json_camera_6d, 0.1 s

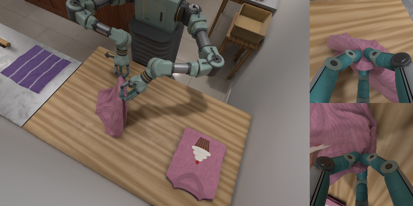R -212 -171 1022, -17 72 67, 67 -41 62, 4, tips 0 -10 146, 2 4 147, -13 9 145. L -159 -30 842, -73 57 38, -68 -60 -41, 5, tips 0 12 146, 3 -4 147, -15 -4 145. Base. Camera 1003, 7 -45 -89
{"right": {"position": [-0.212, -0.171, 1.022], "rotation": [-0.720, -0.556, 0.414, 0.672, -0.412, 0.615], "gripper": 0.004, "thumb": [0.000, -0.010, 0.146], "index": [0.002, 0.004, 0.147], "middle": [-0.013, 0.009, 0.145]}, "left": {"position": [-0.159, -0.030, 0.842], "rotation": [0.008, 0.557, -0.831, -0.684, -0.603, -0.410], "gripper": 0.005, "thumb": [0.000, 0.012, 0.146], "index": [0.003, -0.004, 0.147], "middle": [-0.015, -0.004, 0.145]}, "base": [0.000, 0.000, 0.000]}

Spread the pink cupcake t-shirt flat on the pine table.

{"right": {"position": [-0.190, -0.162, 1.049], "rotation": [-0.727, -0.552, 0.408, 0.667, -0.428, 0.610], "gripper": 0.023, "thumb": [0.000, 0.013, 0.131], "index": [-0.027, -0.015, 0.120], "middle": [0.013, -0.008, 0.126]}, "left": {"position": [-0.131, -0.023, 0.870], "rotation": [0.000, 0.564, -0.826, -0.694, -0.595, -0.406], "gripper": 0.020, "thumb": [0.000, -0.009, 0.133], "index": [-0.027, 0.015, 0.120], "middle": [0.012, 0.007, 0.127]}, "base": [0.000, 0.000, 0.000]}
